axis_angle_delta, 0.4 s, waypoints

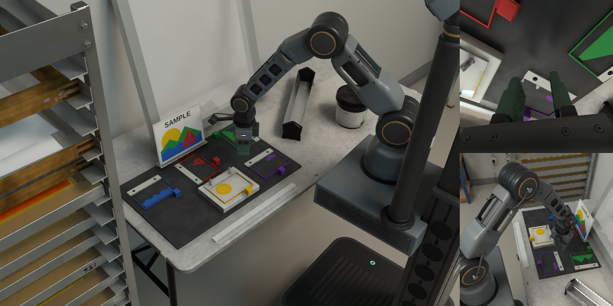R 481 152 71, -1 0 -100, 61 -79 -1, 36. Base. Camera -364 1212 1206, 49 -58 -65, -76 -65 1

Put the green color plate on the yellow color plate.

position: 10.3 -4.0 -0.1; rotation: -0.01 0.00 1.00 30.3
base: 0.0 0.0 0.0
